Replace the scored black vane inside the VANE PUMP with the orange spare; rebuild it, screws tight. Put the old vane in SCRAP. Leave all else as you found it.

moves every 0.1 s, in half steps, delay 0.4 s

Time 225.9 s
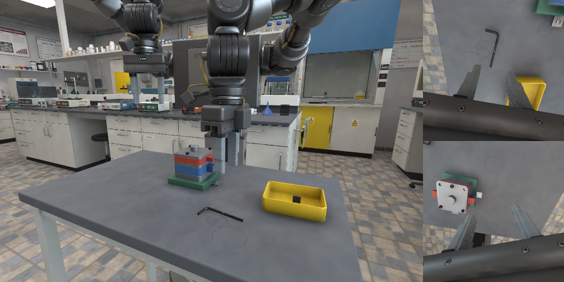C513 R453510405500600500400500502060e405416437 L505541355500600500557500582043e557445378

done
